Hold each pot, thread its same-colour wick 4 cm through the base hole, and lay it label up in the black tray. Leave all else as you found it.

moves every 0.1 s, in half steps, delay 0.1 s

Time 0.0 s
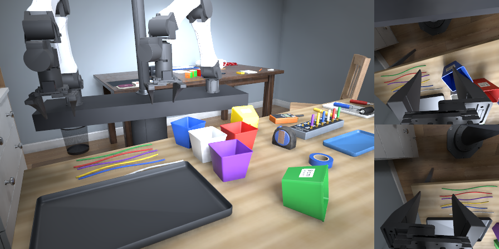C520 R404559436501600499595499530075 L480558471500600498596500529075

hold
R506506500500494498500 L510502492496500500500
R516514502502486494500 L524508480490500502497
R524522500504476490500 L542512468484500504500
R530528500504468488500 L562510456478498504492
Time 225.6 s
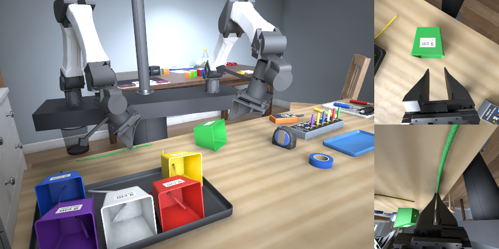C520 R453591447548581532446498584002 L539569449470594517545498589036

L508560524508496528500
L490546524508500518500
L488532520508500510500
hold
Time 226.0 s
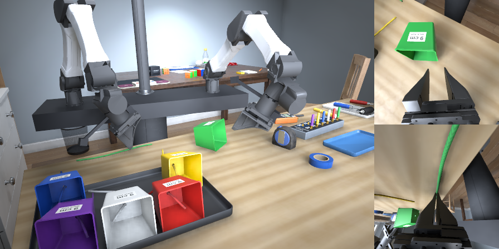C520 R453591447548581532446498584002 L540577453455587520543501590036

hold
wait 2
L486508504500502502500
L474506504498502500500
L464514508
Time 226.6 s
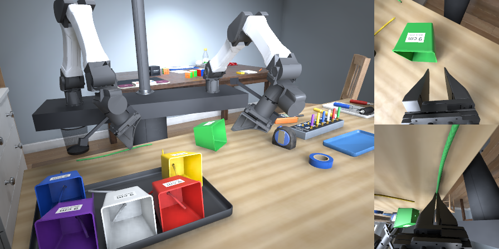C520 R453591447548581532446498584002 L539579454455587521544501590036

L456518508
L458516504
L464512502
L472508502494500500500
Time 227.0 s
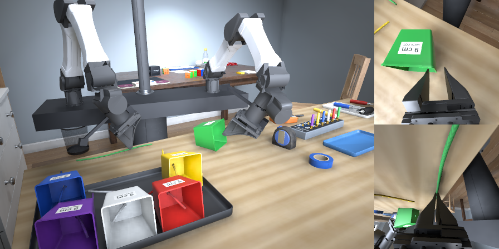C520 R453591447548581532446498584002 L533584457455586523544499590036

L478506504
hold
hold
hold
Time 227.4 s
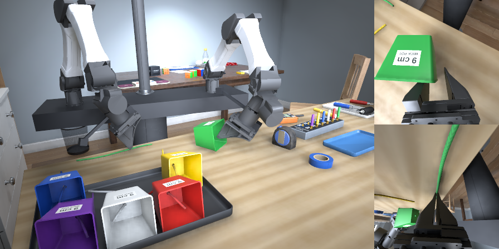C520 R453591447548581532446498584002 L529587459455586523545499590036

L494492492494500500464
hold
hold
L496490490
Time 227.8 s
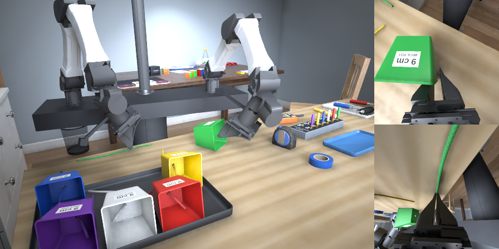C520 R453591447548581532446498584002 L529587459455587523545500589004

hold
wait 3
R484496520506504504500 L482470486498496506500
R468474532512508504500 L464450482500494512500
R456444542520516500500 L438442472508488522500
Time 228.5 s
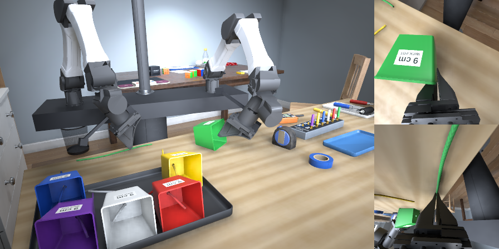C520 R452590448548581533448496585002 L527585459453585523544500590001

R458418534522524490500 L416444462514482528500
R470406512518530480500 L400452451520478532500
R480406498514534472500 L392464449526474536500
R486412486510538472500 L390474451528474538500
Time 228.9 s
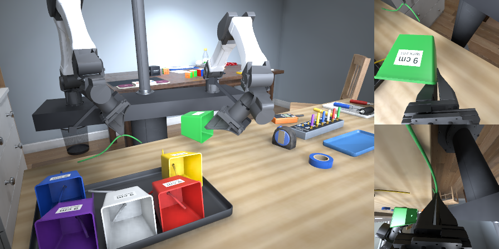C520 R445577452557574535459488590002 L513576452438575523535500594001

R490416474510540474500 L390474453528478538500
R496418446504540476500 L388468455524484540500
R502420424500542480500 L390462459522486540500
R504412420502544480500 L398462471522490534500
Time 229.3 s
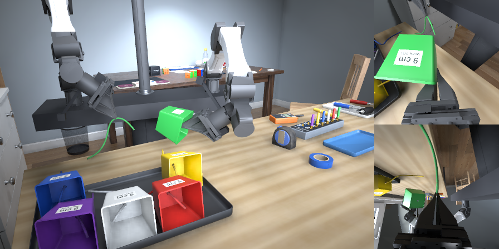C520 R443562446576561521482489598002 L492570442418553522521493597001

R504400430504542480500 L412464482522492528500
R498396462510534478500 L434472488518494522500
R494400494514524478500 L454482490512496516500
R494416512514516482500 L472494492
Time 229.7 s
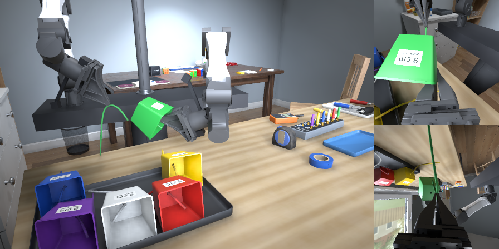C520 R443546435586552503507483598002 L476562438409534522518484597001

R496436516510510486500
R500460510506504492500
R500476504
hold
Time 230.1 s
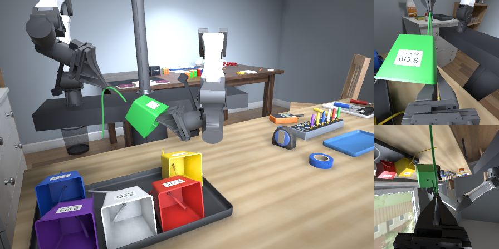C520 R442535438590544500513474596002 L473561437408531523518482597001

hold
hold
hold
hold
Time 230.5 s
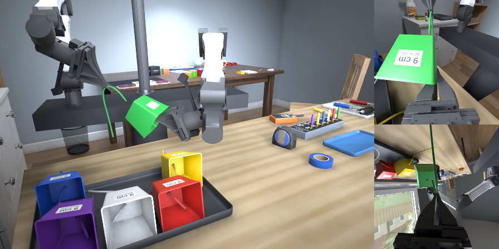C520 R442535438590544500513474596002 L473561437408531523518482597001

hold
hold
hold
hold
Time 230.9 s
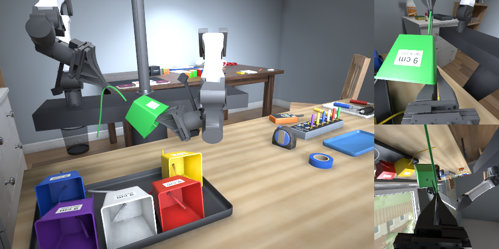C520 R442535438590544500513474596002 L473561437408531523518482597001

hold
hold
hold
hold
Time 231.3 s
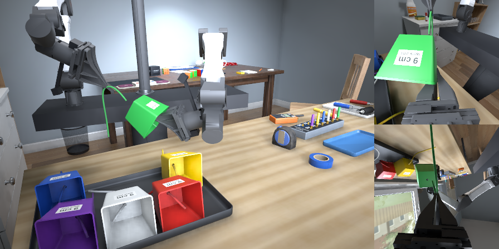C520 R442535438590544500513474596002 L473561437408531523518482597001

hold
hold
hold
hold
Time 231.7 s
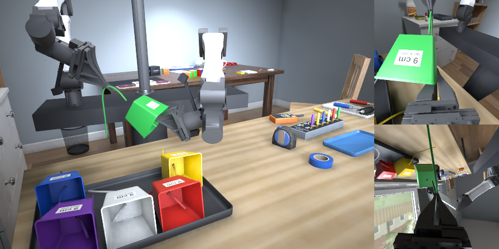C520 R442535438590544500513474596002 L473561437408531523518482597001

hold
hold
hold
hold
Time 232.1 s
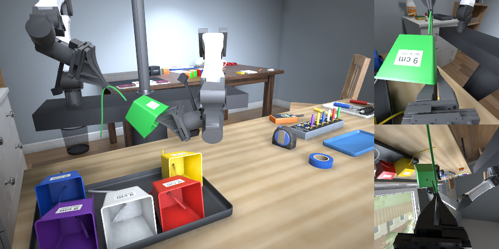C520 R442535438590544500513474596002 L473561437408531523518482597001

hold
hold
hold
hold
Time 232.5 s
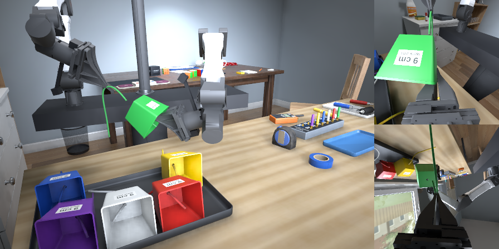C520 R442535438590544500513474596002 L473561437408531523518482597001

hold
hold
hold
hold
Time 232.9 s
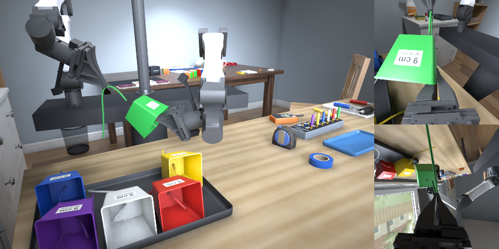C520 R442535438590544500513474596002 L473561437408531523518482597001

hold
hold
hold
hold
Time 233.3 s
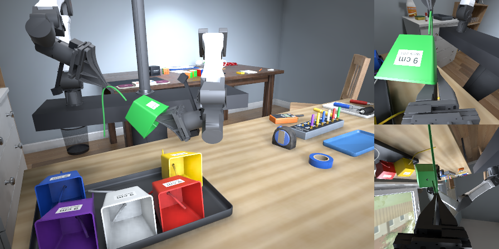C520 R442535438590544500513474596002 L473561437408531523518482597001

hold
hold
R506498490
R514508478500502500500
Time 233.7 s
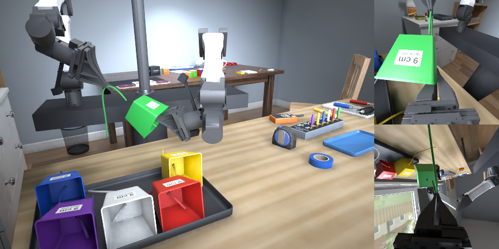C520 R442535438590544500513474596002 L473561437408531523518482597001

R518512468
R520510468
R520506470500502500500
R518504472
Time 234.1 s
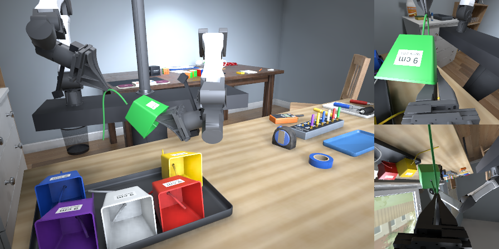C520 R444537434590544500513473595002 L473561437408531523518482597001

R514502478
R510498482496500500500
hold
hold
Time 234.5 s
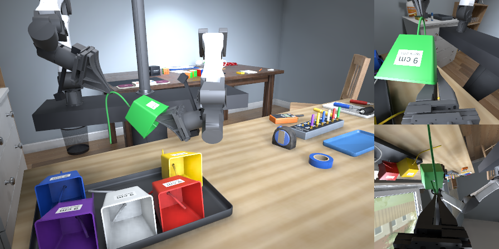C520 R447538431590544500514473595002 L473561437408531523518482597001

hold
hold
hold
hold
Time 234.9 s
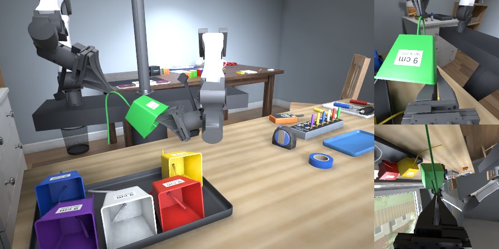C520 R447538431590544499514473595002 L473561437408531523518482597001

hold
hold
hold
hold
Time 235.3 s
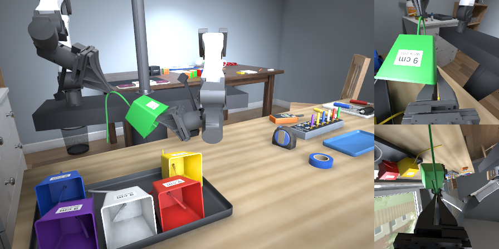C520 R447538431590544499514473595002 L473561437408531523518482597001

hold
hold
hold
hold
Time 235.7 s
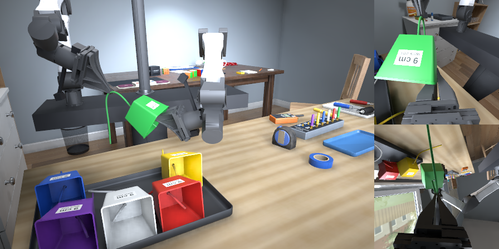C520 R447538431590544499514473595002 L473561437408531523518482597001

hold
hold
hold
hold
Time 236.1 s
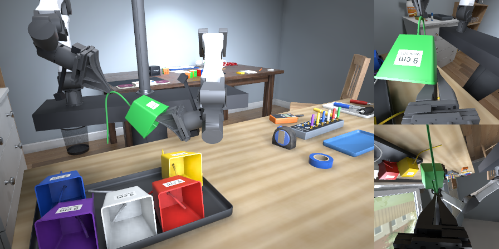C520 R447538431590544499514473595002 L473561437408531523518482597001

hold
hold
hold
hold
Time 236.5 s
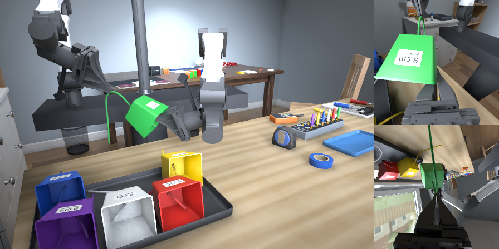C520 R447538431590544499514473595002 L473561437408531523518482597001

hold
hold
hold
hold
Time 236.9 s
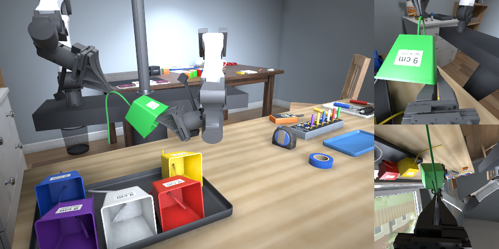C520 R447538431590544499514473595002 L473561437408531523518483597001

hold
hold
hold
hold
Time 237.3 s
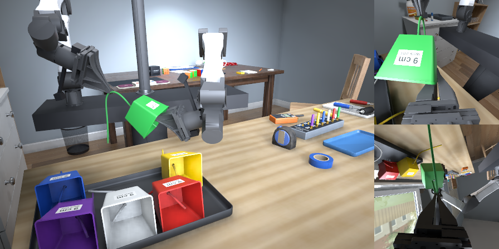C520 R447538431590544499514473595002 L473561437408531523518483597001

hold
hold
hold
hold
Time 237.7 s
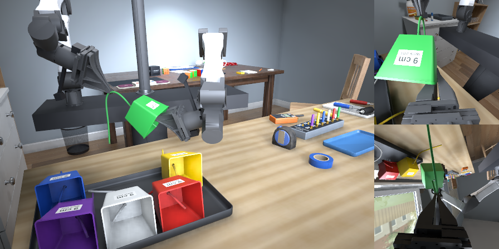C520 R447538431590544499514473595002 L473561437408531523518483597001

hold
hold
hold
hold
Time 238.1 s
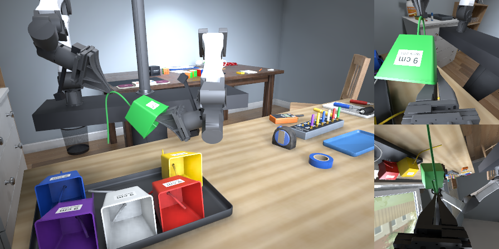C520 R447538431590544499514473595002 L473561437408531523518483597001

hold
hold
hold
hold
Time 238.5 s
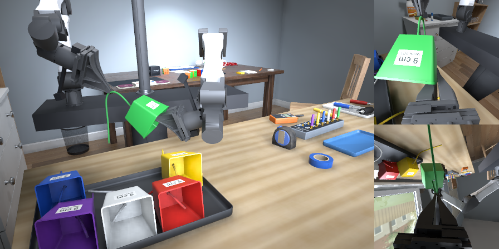C520 R447538431590544499514473595002 L473561437408531523518483597001

hold
hold
hold
R504498492
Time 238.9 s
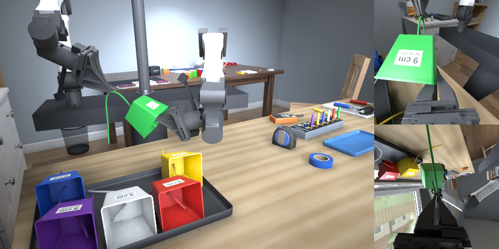C520 R447538431590544499514473595002 L473561437408531523518483597001

R504502500500500498500
R504504510504498496500
R504506516506496496500
R504508516
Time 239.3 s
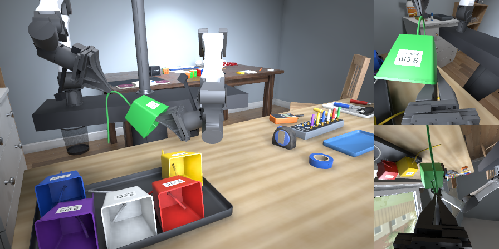C520 R447538432591543500513472595002 L473561437408531523518483597001

R506508510502496498500
R510508508
R508506506500496498500
hold
